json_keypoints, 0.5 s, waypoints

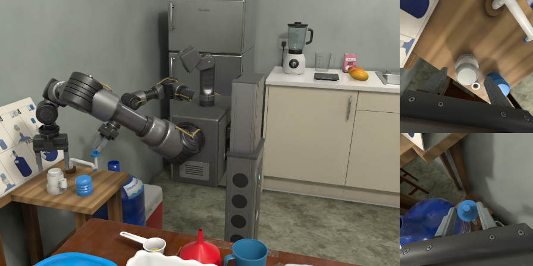R 644 -116 756, 39 58 -71, 83 -56 0, 45. L 522 358 874, 1 0 -100, -89 -45 -1, 80. Base. Camera -359 1429 1458, 28 -90 -33, -96 -29 1
{"right": {"points": [596.3, -186.5, 840.7, 616.6, -98.2, 755.6, 670.4, -134.4, 755.5]}, "left": {"points": [520.9, 357.2, 993.6, 477.1, 334.9, 873.3, 566.3, 380.2, 874.0]}, "base": [0.0, 0.0, 0.000]}

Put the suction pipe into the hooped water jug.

{"right": {"points": [601.4, -180.7, 830.6, 621.8, -92.3, 745.7, 675.6, -128.6, 745.6]}, "left": {"points": [518.4, 359.2, 973.7, 473.9, 336.7, 853.7, 563.0, 382.0, 853.8]}}
